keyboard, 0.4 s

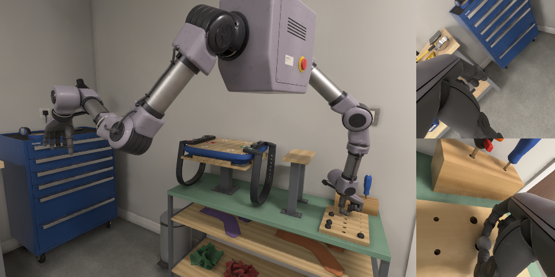R 688 538 1025, 0 100 0, 95 0 32, 9, tips 15 28 108, 22 60 110, 5 43 69, -11 40 62, -27 38 56. L -537 197 844, 0 100 0, 72 0 -69, 96, tips 15 12 123, 26 -105 124, 5 -106 125, -16 -106 122, -40 -102 103. Base. Camera 1263, 0 17 99, 100 -2 0

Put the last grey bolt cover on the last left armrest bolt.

R> a8 r48 s26 i4 q5 l10 x3
